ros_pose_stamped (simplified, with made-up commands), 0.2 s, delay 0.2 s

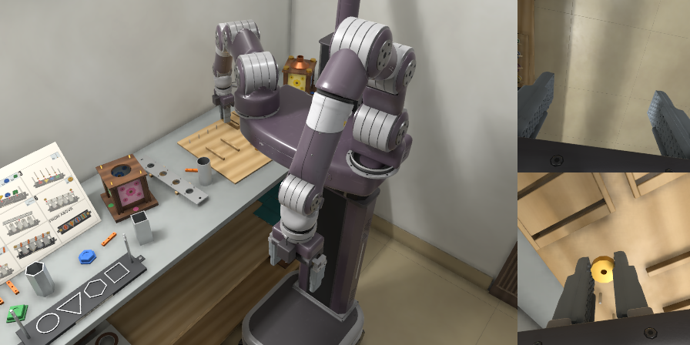R -202 -603 75, 0 -1 -100, 34 94 -1, 22. L 387 207 333, 0 0 -100, 0 100 0, 94. Base. Camera 874 542 1108, -57 -51 -65, -66 75 -1
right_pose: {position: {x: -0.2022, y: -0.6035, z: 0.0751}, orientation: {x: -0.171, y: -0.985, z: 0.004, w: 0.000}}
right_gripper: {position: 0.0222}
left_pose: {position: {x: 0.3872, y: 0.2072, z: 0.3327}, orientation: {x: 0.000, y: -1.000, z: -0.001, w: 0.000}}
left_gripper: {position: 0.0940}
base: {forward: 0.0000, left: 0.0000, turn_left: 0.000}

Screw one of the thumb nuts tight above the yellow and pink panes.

right_pose: {position: {x: -0.1992, y: -0.6024, z: 0.1734}, orientation: {x: -0.163, y: -0.987, z: -0.001, w: -0.002}}
right_gripper: {position: 0.0000}
left_pose: {position: {x: 0.3873, y: 0.2075, z: 0.3327}, orientation: {x: 0.000, y: -1.000, z: -0.001, w: 0.000}}
base: {forward: 0.0001, left: 0.0000, turn_left: 0.000}
